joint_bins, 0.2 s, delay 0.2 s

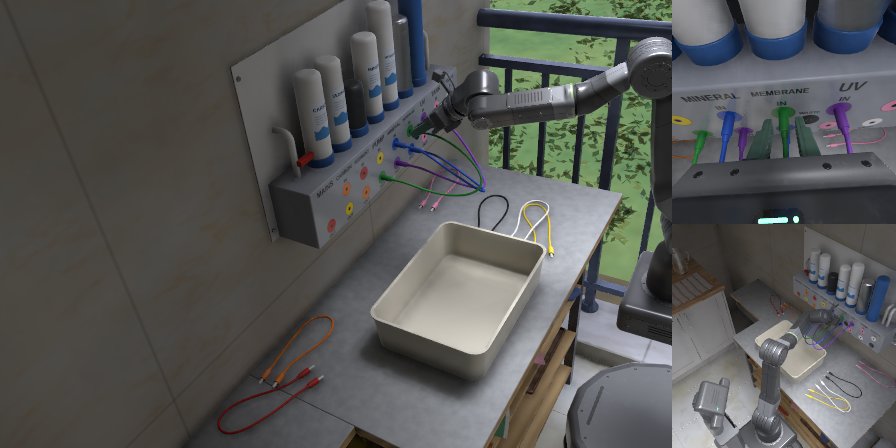R joints -19 25 73 -27 35 35, 718 99 1186, 79 -1 -62, -1 -100 0, 28. Torso joints 403. Base. Camera -15 1428 1992, 51 -64 -58, -83 -54 -13

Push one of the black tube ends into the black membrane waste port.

126 120 132 128 132 128 66 128 128 128 128
